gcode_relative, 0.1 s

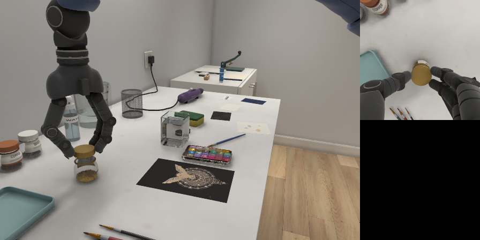R 522 -938 85, 1 0 -100, -89 45 0, 38, tips 0 -30 176, 15 31 178, -15 31 178. Camera 949 -542 338, -88 -34 -33, -37 93 2

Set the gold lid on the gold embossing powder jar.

G91 G1 X-0.2 Y0.5 Z-2.5 A0.0 B0.0 C0.0 S23.5
